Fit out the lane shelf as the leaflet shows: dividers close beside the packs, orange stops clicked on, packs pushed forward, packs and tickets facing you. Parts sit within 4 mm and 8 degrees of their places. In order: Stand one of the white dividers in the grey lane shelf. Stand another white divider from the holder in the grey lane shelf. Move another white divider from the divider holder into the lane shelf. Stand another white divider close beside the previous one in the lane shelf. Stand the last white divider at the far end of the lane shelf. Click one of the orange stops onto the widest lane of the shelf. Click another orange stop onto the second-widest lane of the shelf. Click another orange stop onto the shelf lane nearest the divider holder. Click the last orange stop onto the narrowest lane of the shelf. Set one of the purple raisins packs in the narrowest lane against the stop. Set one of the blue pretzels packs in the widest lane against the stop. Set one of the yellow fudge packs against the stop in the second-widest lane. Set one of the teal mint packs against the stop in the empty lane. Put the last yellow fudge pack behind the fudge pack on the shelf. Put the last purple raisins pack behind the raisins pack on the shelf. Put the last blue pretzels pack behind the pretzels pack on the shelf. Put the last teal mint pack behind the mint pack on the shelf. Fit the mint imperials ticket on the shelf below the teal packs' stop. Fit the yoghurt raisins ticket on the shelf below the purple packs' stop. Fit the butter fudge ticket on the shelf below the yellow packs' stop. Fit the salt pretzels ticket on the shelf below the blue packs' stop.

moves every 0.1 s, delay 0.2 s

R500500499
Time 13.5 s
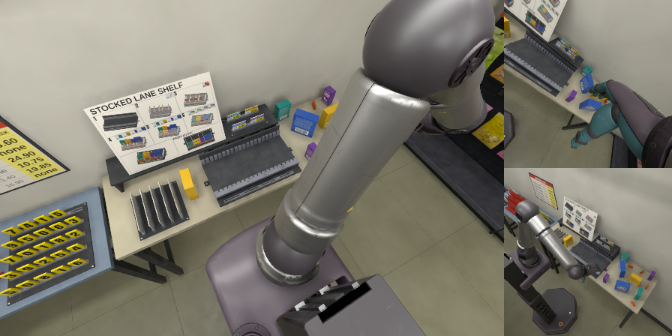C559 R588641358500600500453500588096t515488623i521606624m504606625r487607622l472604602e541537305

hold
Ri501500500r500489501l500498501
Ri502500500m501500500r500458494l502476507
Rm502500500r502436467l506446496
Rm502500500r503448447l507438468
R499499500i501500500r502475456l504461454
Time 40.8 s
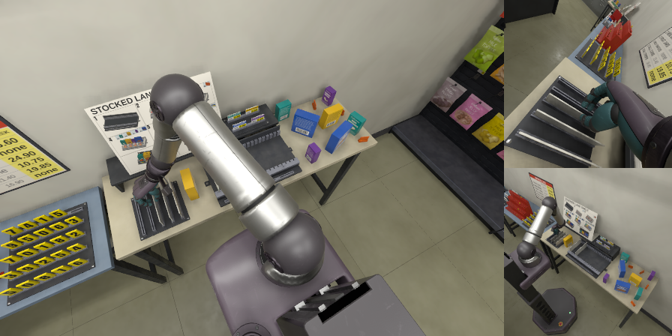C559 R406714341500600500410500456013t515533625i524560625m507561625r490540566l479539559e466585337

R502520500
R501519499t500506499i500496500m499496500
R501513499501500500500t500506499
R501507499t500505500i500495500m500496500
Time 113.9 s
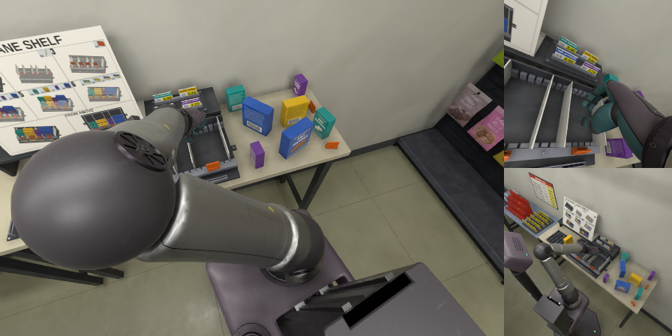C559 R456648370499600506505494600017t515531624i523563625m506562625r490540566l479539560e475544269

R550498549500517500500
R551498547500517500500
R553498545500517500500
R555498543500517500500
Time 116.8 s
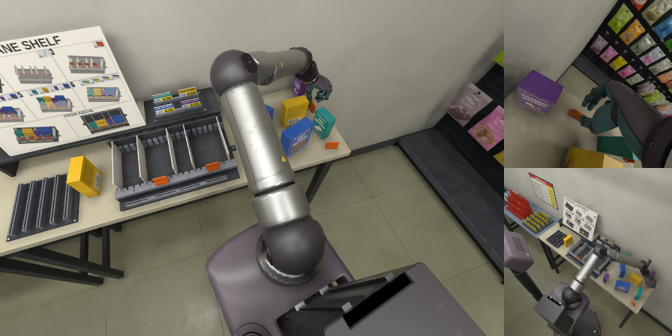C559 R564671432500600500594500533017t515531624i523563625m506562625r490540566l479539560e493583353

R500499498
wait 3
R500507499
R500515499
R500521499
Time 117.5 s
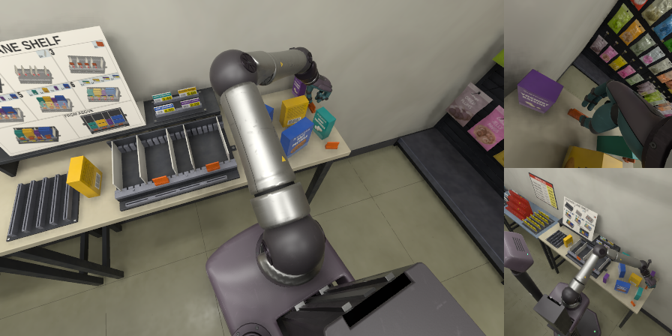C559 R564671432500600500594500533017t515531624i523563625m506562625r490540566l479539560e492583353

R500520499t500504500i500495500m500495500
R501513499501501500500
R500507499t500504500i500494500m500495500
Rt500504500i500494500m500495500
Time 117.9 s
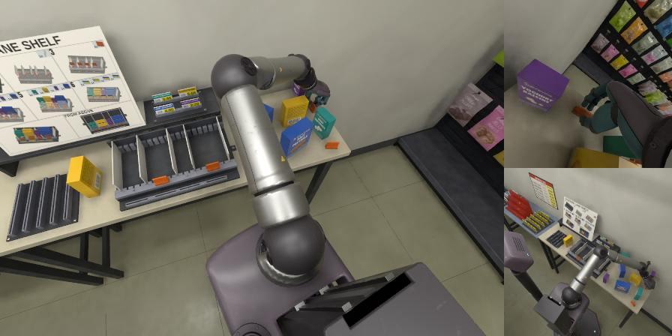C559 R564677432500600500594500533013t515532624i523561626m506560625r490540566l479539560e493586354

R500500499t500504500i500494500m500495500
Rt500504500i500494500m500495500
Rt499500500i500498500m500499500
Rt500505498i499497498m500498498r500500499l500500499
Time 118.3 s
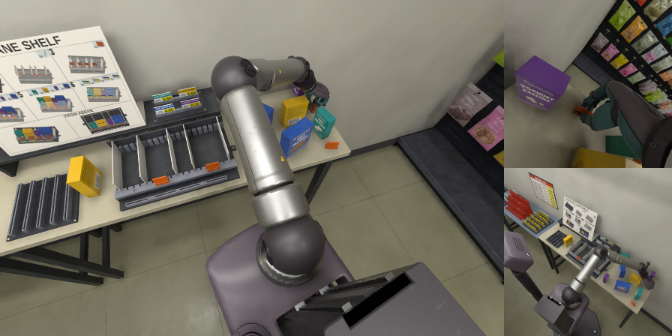C559 R564678432500600500595500532003t515536624i524554626m506555626r490540566l479539560e492588355

Rt501510496i499496497m500496497r500500497l500500497
Rt501513495i499495497m499495497l501500497
Rm499494497r500500497
Rt501511497m499493497r500500497l501501497
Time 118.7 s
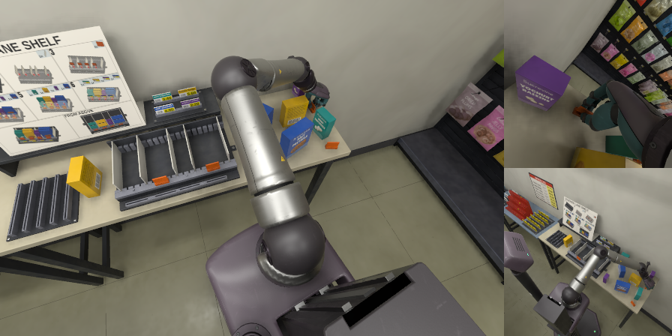C559 R564678432500600500595500532001t515537624i524552625m507555625r490540564l479539558e492588355

R500498499
R500490499r500500497
R500479499r500500497l500500498
R500463499
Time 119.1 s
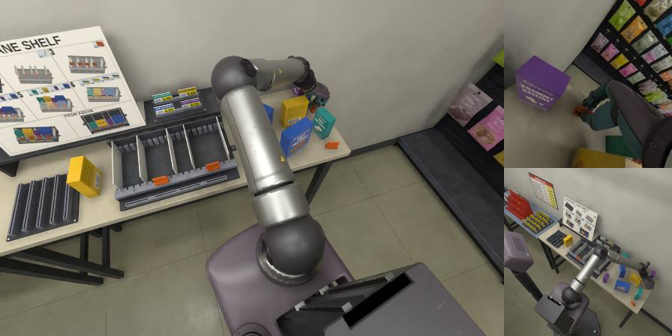C559 R564678432500600500595500532000t515538624i524552625m506555625r490540561l479540555e492587355

R500451499r500501497l500500498
R500440499
R498436497500499500500
R486442489500496500500t502510496m500492496r499501499l500501499
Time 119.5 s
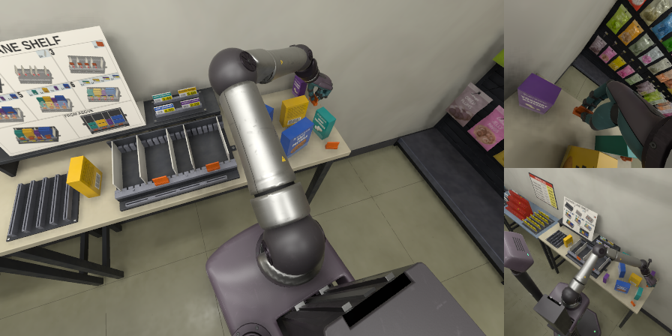C559 R564666432500600501595500532000t515538624i524553625m506555626r491540558l479540553e492582352

R472454480500492500500
R456472471500487500500
R448486466500485500500r500502499l500501499
R443496463500484499500
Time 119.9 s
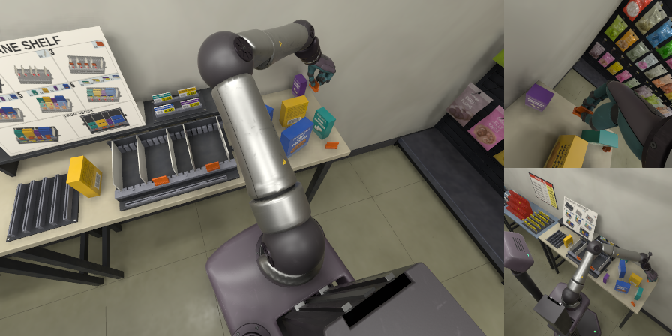C559 R558647428500600501593499538001t515538624i524552625m507555626r490541557l479541552e490569344

R442499463500484499500
R442499463500484499500
R443499462500484500500
R443499462499483500500e483482450
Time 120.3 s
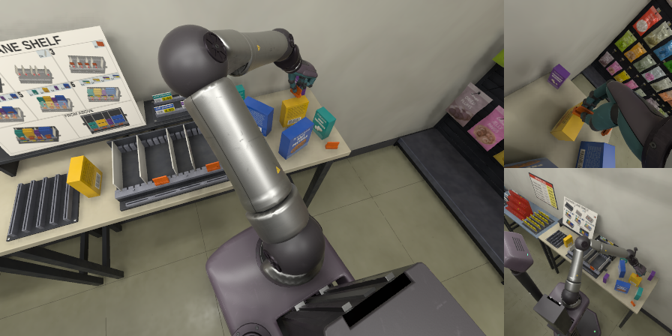C559 R539645416501600502584498555000t516538624i524552625m507555626r490543556l478541551e481558328

R443499462500483500500e485484450
R443499463500483500500e488486450
R443499463500484500500e492487450
R444499463500484500500
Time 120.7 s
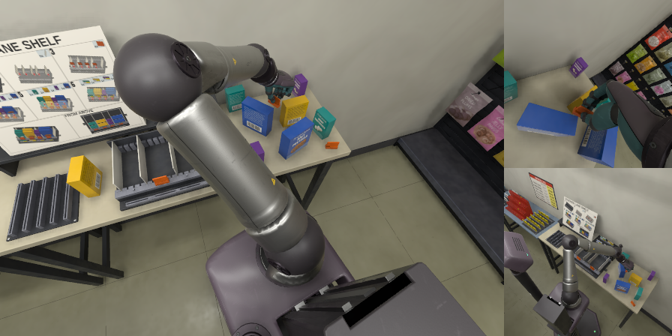C559 R519644403501600502571498571000t516538624i524552625m507555626r490543556l478541551e474551310

R444500462500484500500
R444499463500484500500
R443499463500483500500t502510497i499496499m498491495
R443499463500483500500
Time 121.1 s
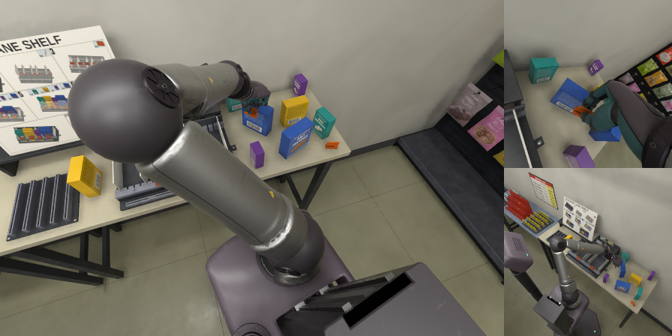C559 R499644390501600503556497583000t516538623i524552625m507555626r490543556l478541551e472547293

R444499463500483500500
R444499463500484500500
R444499463500484500500
R444499463501484500500i498494498m500493496
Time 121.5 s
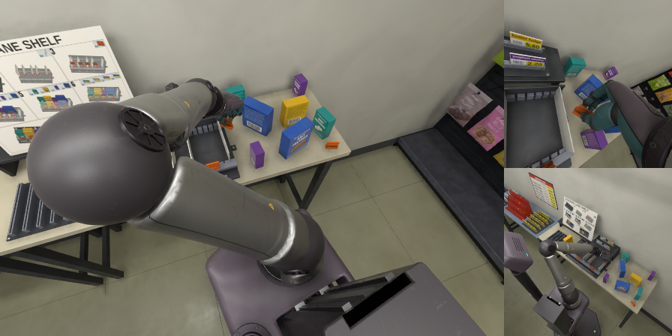C559 R479644378501600503538496592000t516538624i524553625m505554625r490543556l478541551e472545277

R444499463501484500500
R444499463500483500500
R444499463500483500500
R444499463500483500500
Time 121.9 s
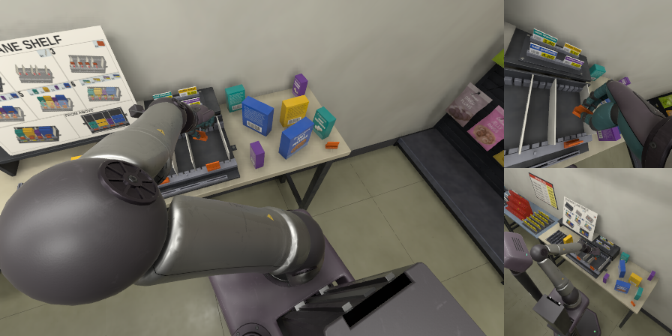C559 R459644365501600505519495598000t516538624i523553626m505554625r490543556l478541551e474546264

R443499463500484501500
R443499463500484501500
R444499463500483501500
R444498463501483500500
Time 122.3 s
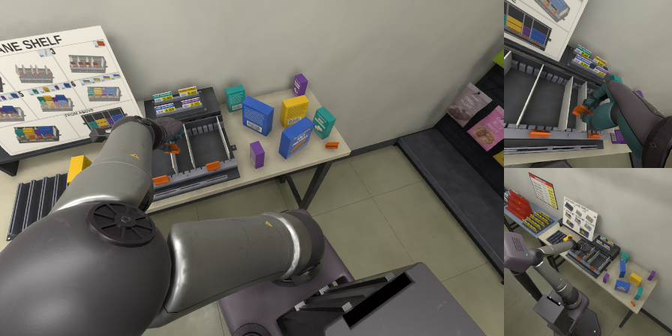C559 R439644353500600505500495600000t516538624i523553626m505554625r490543556l478541551e476547256

R445500463501483500500
R447508465500484501500t500510497
R453519469500486501500
R468534479500491501500
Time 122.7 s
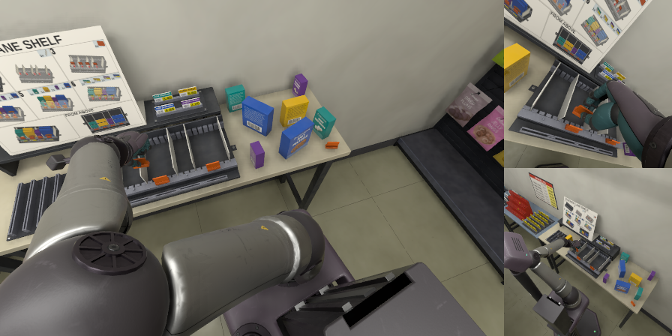C559 R419644340500600506480494598000t516538624i523553626m505554625r490543556l478541551e476548251

R483543489
R495542497
R500532500
R502518500
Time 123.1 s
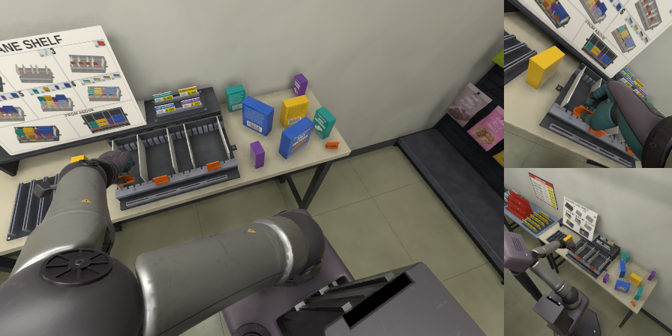C559 R408655333498600506470494595000t515538624i523552625m505554625r490543556l478541551e469554249

hold
R502502500500499500500
R501500500
hold
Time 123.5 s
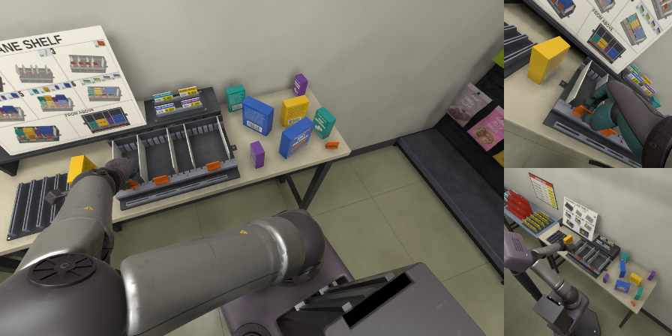C559 R408662333498600506470494595000t515538624i523552625m505554625r490543556l478541551e464559249

hold
R501503500501500502500
R501508501502500503500
R502512501502500504500
R501512501502499503500
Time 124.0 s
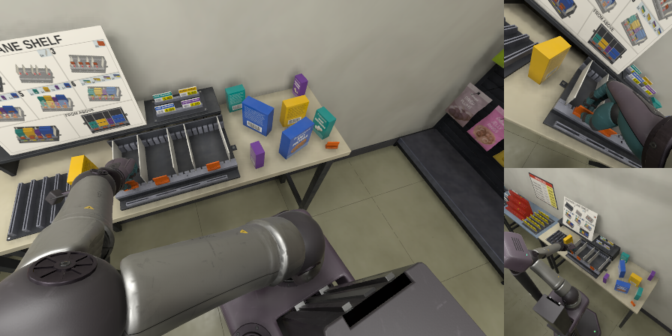C559 R408662333498600506469493595000t515538624i523552625m505554625r490543556l478541551e464559249

R502511500
R501509500
hold
hold
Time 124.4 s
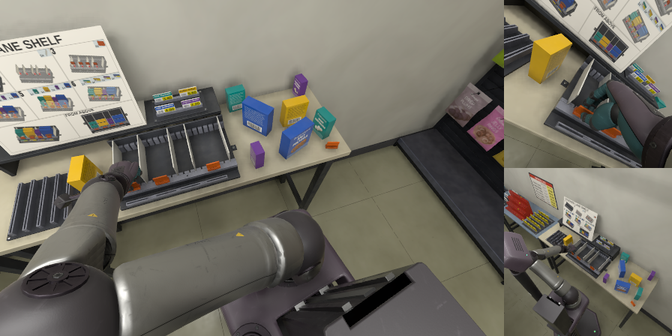C559 R408666333494599508468490594000t515538624i523552625m505554625r490543556l478541551e462562248

R501502500
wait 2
R501505500t501516494i498493497m500490495
R501508500t501518493i498491496m500489494
R501511500t501519493m500488494
R501513500
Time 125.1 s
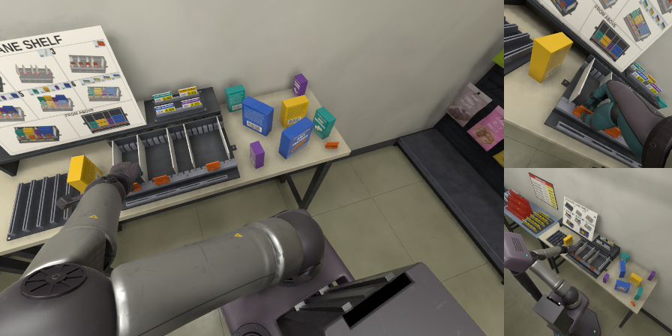C559 R407668334494599509468490594000t515538624i523552625m506554625r490543556l478541551e461563248

Rt502520492i498490496m499490495
hold
hold
R501509500
R501506500
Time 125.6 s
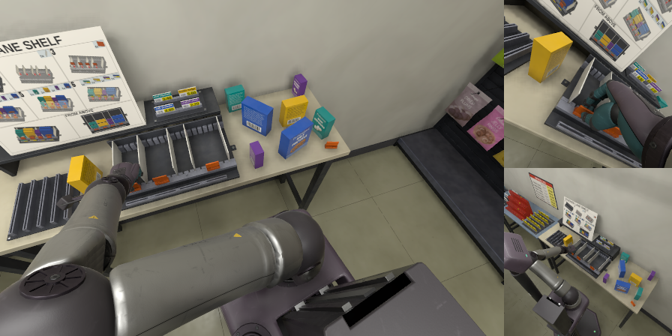C559 R407668334493599509469489594000t515539623i523552625m506555625r490543556l478541551e459564248

R501502500
R501500500t502515495i498492497m499492497
R501499500500500500500t501505499i499497499m500497499
R501498500t500499500i500501500m500501500
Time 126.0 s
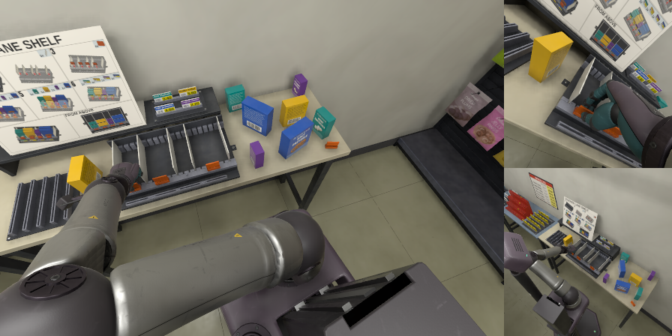C559 R407668334494599509469490594000t515539623i523552625m506554625r490543556l478541551e460563248

Rt500497500i500503500m500504500
Rt500495500i500506500m500506500
Rt500492500i501511500m500508500r500498504l500499504
Ri500508500m500505500r500499504l500499503
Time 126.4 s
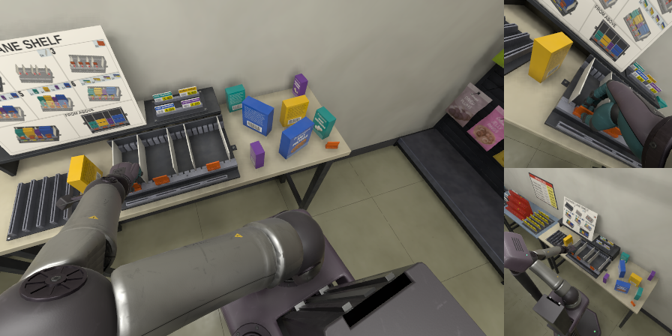C559 R408667333494599509469490594004t514536624i523554626m506556625r490543556l478541551e461563247

Rt500498500r500498507l501498506
Rl500500503
Rr500500504l500500503
R502500500r500500502l500500502
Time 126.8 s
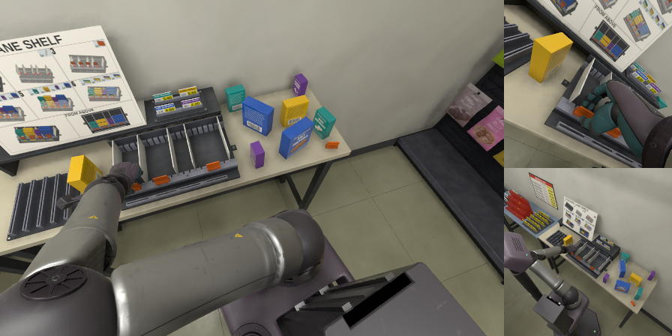C559 R408667333494599509469490594018t514530624i523563625m506562625r490541561l478540556e461563247

Rr500500502
R502500501
Rr500500502l501500501
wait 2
R502489500l500499501
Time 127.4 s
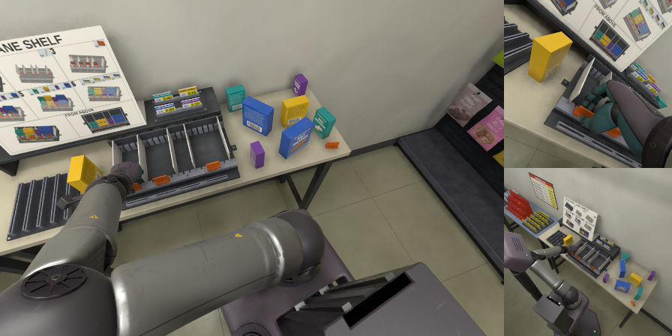C559 R408668334494599509469490594017t515531624i523563625m506562625r490541565l478540558e461563248

R504478500500501500500
R511463499500505500500
R521456499500511499500
R537459499500520498500
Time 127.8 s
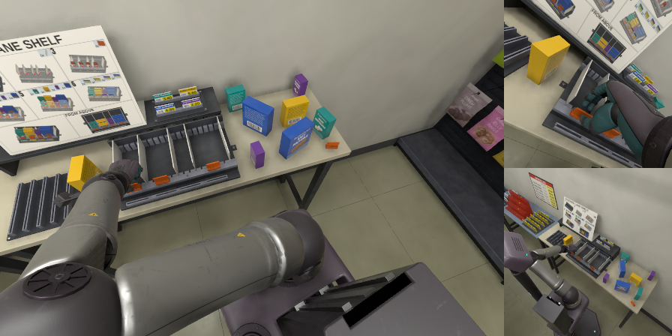C559 R409663334494599509469490595017t515531624i523563625m506562625r490541566l479539560e463561248

R551470499499527497500
R562484499499533497500
R567495499499535497500
R569501499499536497500
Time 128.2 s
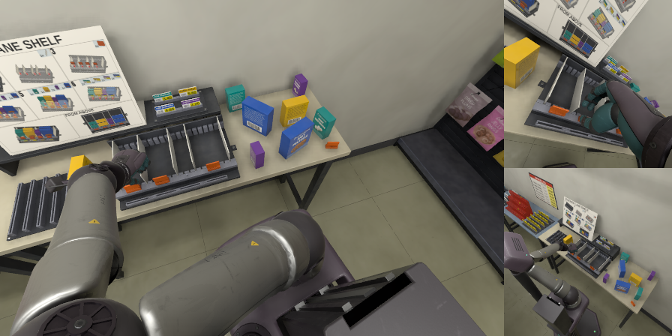C559 R421650334498600509492491599017t514531624i523563625m506562625r490541566l479539560e471557241

R569503499498537497500
R569503500498537497500
R569503501497537497500
R570504501497537497500
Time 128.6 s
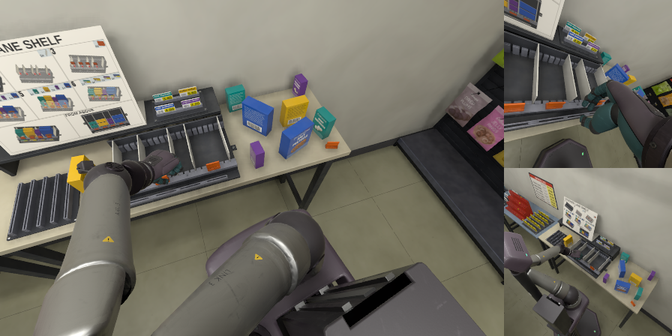C559 R445650333504600507534492594017t514531624i523563625m506562625r490541566l479539560e473560234

R570504501497537497500
R569504503497537497500
R568503505497537498500
R567503509497537499500
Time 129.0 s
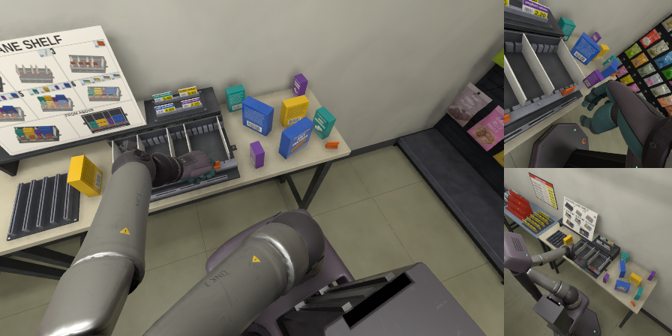C559 R468652333509600501571494571017t514531624i523563625m506562625r490541566l479539560e470563234

R566503511496537499500
R565503514496537500500
R564503517496536500500
R563503520497536500500
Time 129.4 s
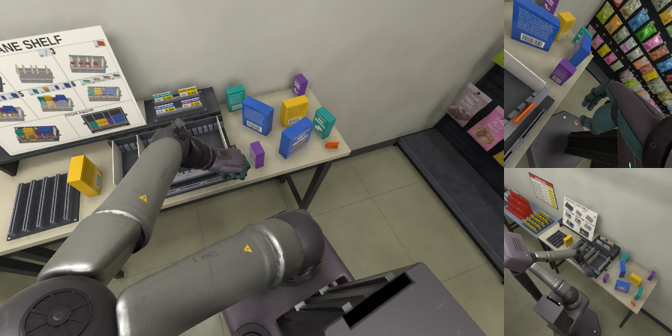C559 R491653336508599493594495534017t514531624i523563625m506562625r490541566l479539560e461564246

R562503522497536501500
R561503525497536501500
R561503528497536501500
R560503531498536502500
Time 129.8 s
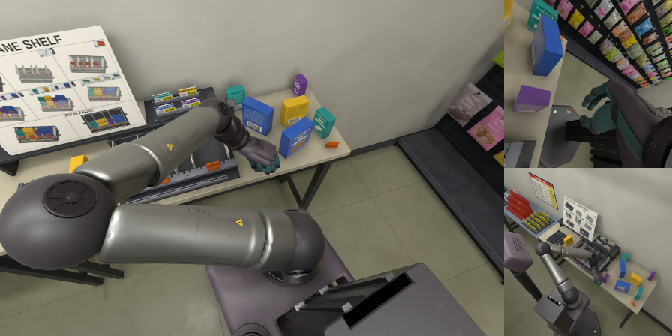C559 R512654342502599486599496491017t514531624i523563625m506562625r490541566l479539560e452565272

R560503533498536502500
R559502534498536502500
R559502535498536502500
R558503535499536503500
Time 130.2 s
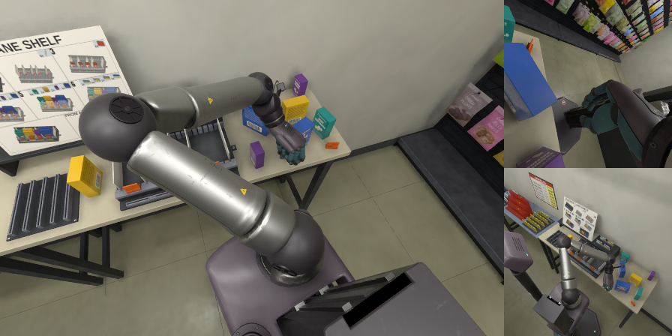C559 R532655353494598483586497450017t514531624i523563625m506562625r490541566l479539560e454569307

R558503535500536503500
R558503535500536504500
R558503535500536504500
R558505534500537504500
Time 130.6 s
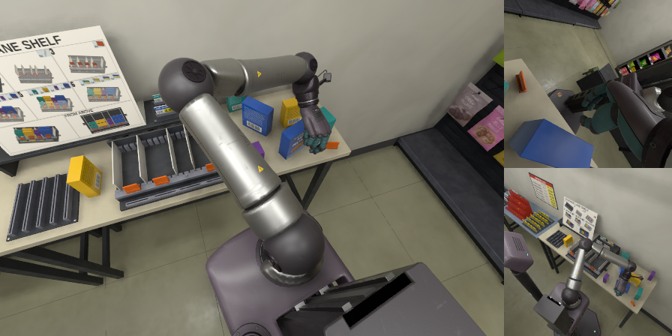C559 R551656365484598486557498418017t514531624i523563625m506562625r490541566l479539560e472577338

R555509533501536503500
R547520527501530503500
R535530521501523502500e563522518
R521533512501514501500e542517510
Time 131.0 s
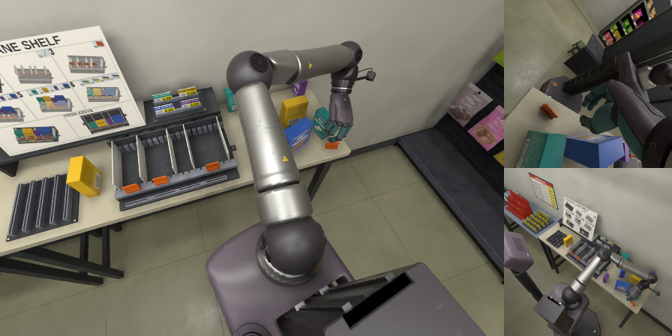C559 R570658378476597495517499401017t514531624i523563625m506562625r490541566l479539560e500586357

R510528506
R502518501
hold
R499502499501500500500
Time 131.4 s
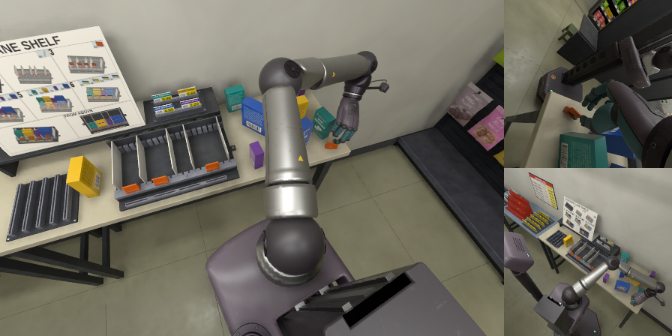C559 R577669382474597499501499400017t514531624i523563625m506562625r490541566l479539560e517593362

hold
R500499499
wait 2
R499499498
hold
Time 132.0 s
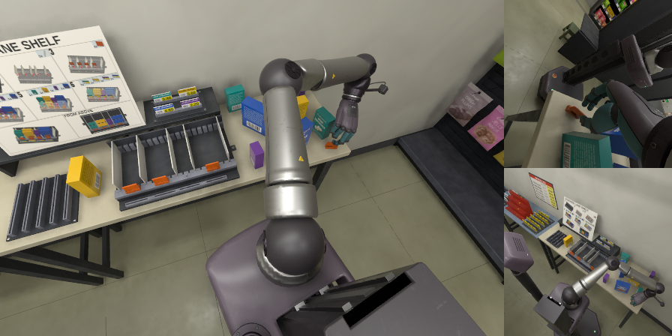C559 R577670383474597500501500400017t514531624i523563625m506562625r490541566l479539560e518594362

R499498498
hold
hold
hold
R499508499
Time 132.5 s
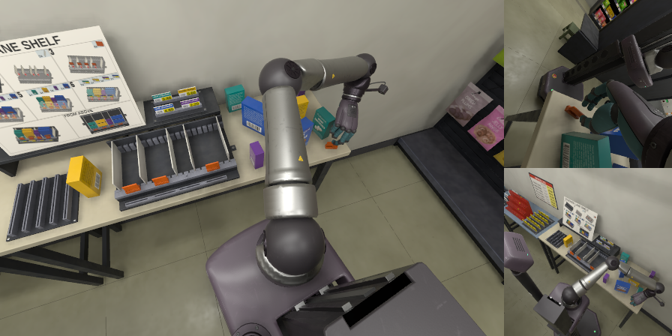C559 R577670382474597500501500400017t514531624i523563625m506562625r490541566l479539560e518593362

R500516499500501500500
R500522499
R501520499500502500500t501504501i501495500m500495500
R500514499
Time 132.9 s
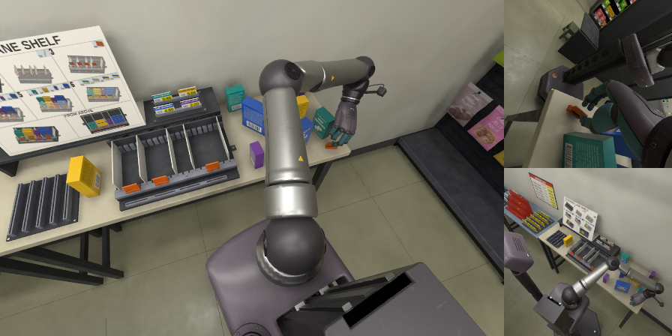C559 R577673382474597500500500400017t514531624i523563625m506562625r490541566l479539560e518595362

Rt500504500i500495500m500495500
Rt500506500i500494500m500495500
Rt500506500i500494500m500495500
Rt500505500i500494500m500495500
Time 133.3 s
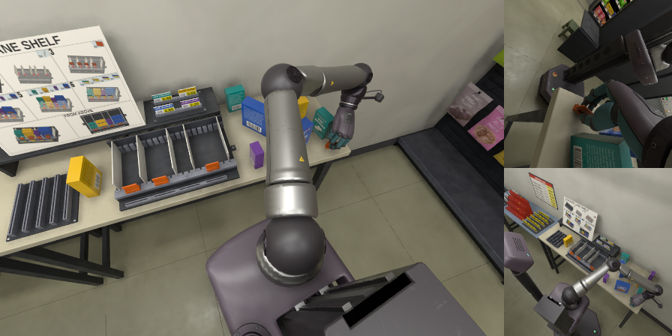C559 R577678382474597500499500400008t515535625i524558626m506557625r490541566l479539560e519598363

R500500499t500502499i499498499m500499499
Rt501507497i499497498m500498498r500500499l500501499
Rt501512495i499495497m500496497r500500497l501500497
Rt502514495i499494498m500494497
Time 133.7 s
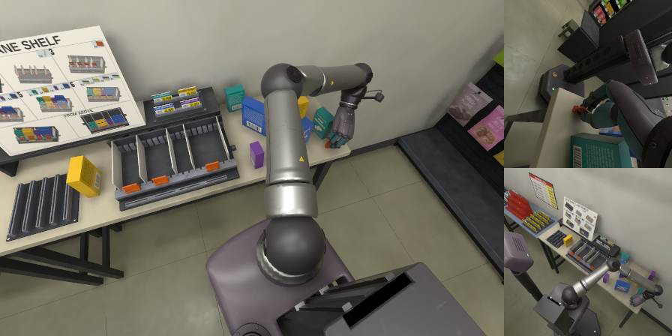C559 R577678382474597500499500400002t515537625i524554626m506554626r490541566l479539560e519598363

Rr500500497l501501497
Rt501512496i498494498m499494497r500500497l501500497
R500498499r500500497
R500490499r500500497l500500498
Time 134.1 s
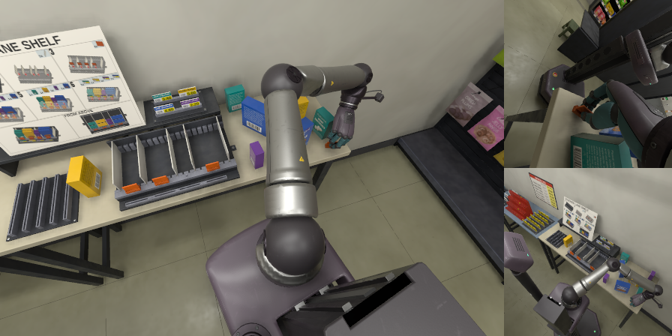C559 R577678382474597500499500400000t515539624i524554625m507554625r490541563l479539556e519598363

R499479498
R497464496500497500500t501508497i499496498m500496498r500500497l500500498
R491456493500493500500l500501498
R479463484500483500500r500501497e461473488
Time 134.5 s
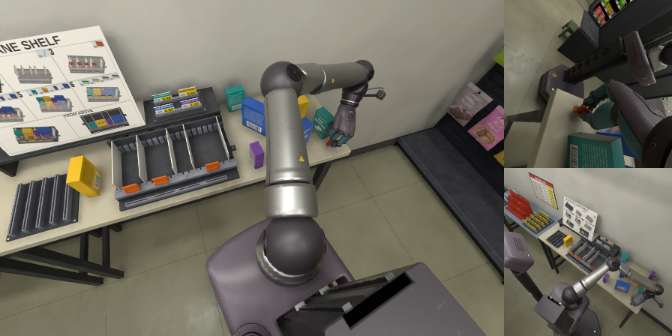C559 R577674382474597500499500400000t515539624i523554625m506554625r490540560l479540554e519596363

R466477476500473500500l500501499
R456489469499466500500t501509497m499495498l500501499
R453493466499463499500t502511497i499495499r499501499
R453494465499463499500t502512496i499494498m499494497l500501499
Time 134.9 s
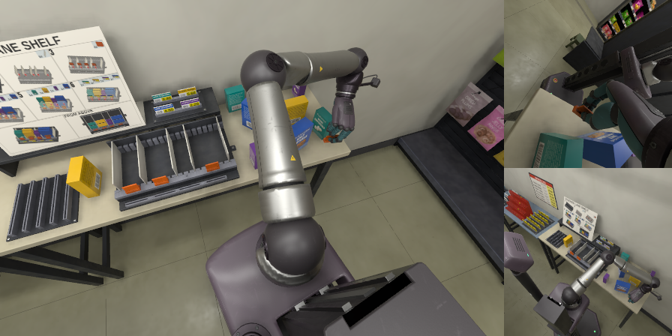C559 R569663377474597495521500402000t515539624i523554625m507554625r491541557l479541552e507587359

R453494465499462499500r499501499
R453494466499462499500r500501499
R453494466499462499500
R453495466499463499500e449475431
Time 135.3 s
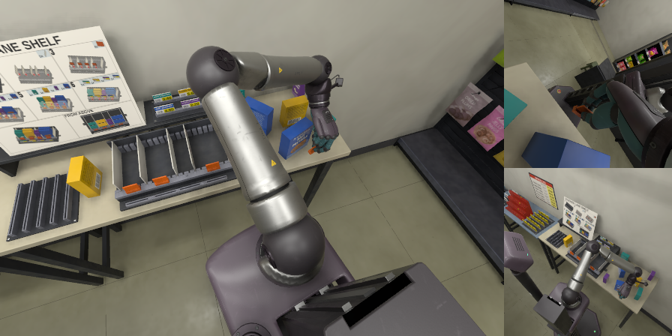C559 R553661365480597484561500421000t515539624i524554625m506554625r490542556l478542551e483576346

R453495466499463499500e456476425
R453495468499463499500
R453494471499463499500
R452494474499463499500
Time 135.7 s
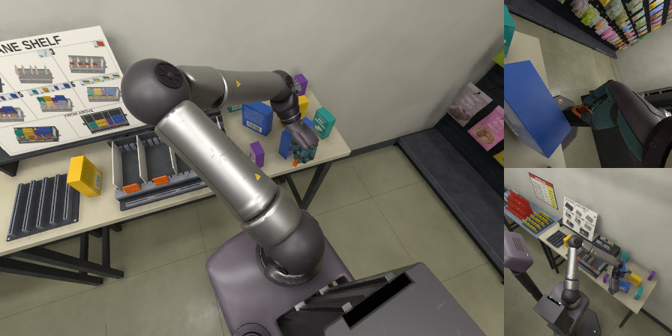C559 R537659353490597477589498455000t515539624i524554625m506554625r490543556l478542551e465567322

R452494477499463499500
R452495481500463500500
R452495484500463500500t501510497i499495499m500495498
R452495487500463500500t500508498i499496499m500496499
